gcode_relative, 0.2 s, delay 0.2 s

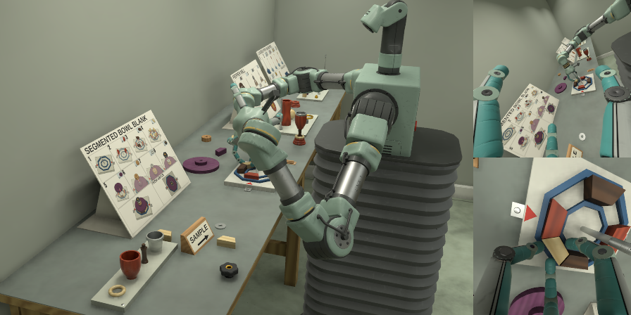R 506 -189 41, -14 12 -98, 23 97 9, 34, tips 0 -23 145, 28 17 147, -18 7 144. L 348 335 394, 40 -91 -7, -92 -39 -5, 142, tips 0 82 147, 71 -41 147, -71 -41 147. Base. Camera -27 1539 778, 30 -88 -37, -95 -32 1

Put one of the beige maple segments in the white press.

T1 G91 G1 X2.3 Y-2.0 Z16.0 A0.0 B0.0 C0.0 S48.8
T1 M100 (thumb) 0.0 -1.8 0.6
T1 M100 (index) -2.0 -0.5 0.0
T1 M100 (middle) -0.5 1.5 0.2
T2 G91 G1 X9.6 Y-2.4 Z-4.4 A-0.8 B1.9 C-0.5 S126.5
T2 M100 (thumb) 0.0 -12.0 0.0
T2 M100 (index) -11.0 6.0 0.0
T2 M100 (middle) 11.0 6.0 0.0
